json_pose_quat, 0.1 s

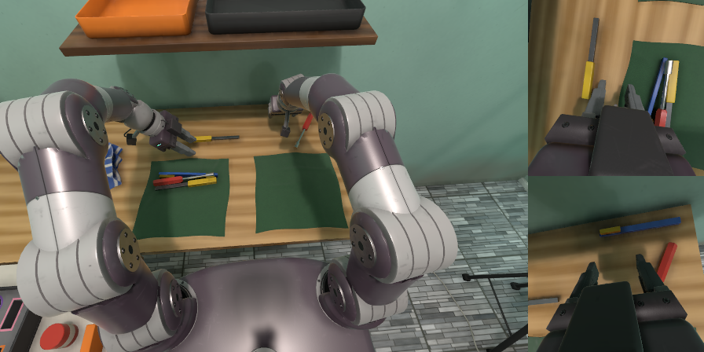R 624 -130 817, 58 0 -81, 0 -100 0, 70. L 505 173 816, 16 -48 -86, -98 4 -20, 37. Base. Head -6 56. Camera 13 -7 1355, 55 -6 -83, -10 -100 0
{"right": {"position": [0.624, -0.130, 0.817], "rotation": [0.001, -0.952, 0.000, -0.306], "gripper": 0.070}, "left": {"position": [0.505, 0.173, 0.816], "rotation": [0.106, 0.652, -0.713, 0.237], "gripper": 0.037}, "base": [0.000, 0.000, 0.000], "head": [-0.099, 0.980]}

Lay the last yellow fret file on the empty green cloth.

{"right": {"position": [0.642, -0.129, 0.818], "rotation": [0.000, -0.945, 0.009, -0.326]}, "left": {"position": [0.536, 0.157, 0.810], "rotation": [0.104, 0.652, -0.712, 0.241]}, "head": [-0.097, 0.979]}
